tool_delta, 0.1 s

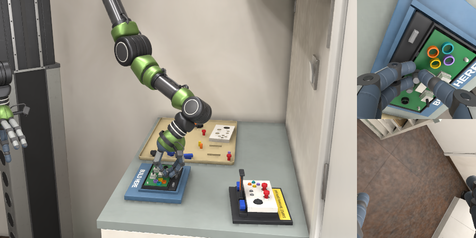R -492 531 1268, 37 82 -45, 52 -58 -63, 126, tips 0 -75 146, 12 74 147, -12 74 147. L -34 643 1365, -10 98 17, -96 -6 -27, 3, tips 0 10 146, 12 -10 146, -12 -10 147. Base. Camera 1534, 0 32 95, 100 0 0

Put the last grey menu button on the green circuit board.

R500500499500500500500i500500500m500500500 L497502501509515499497t500495498i500500500m500507497
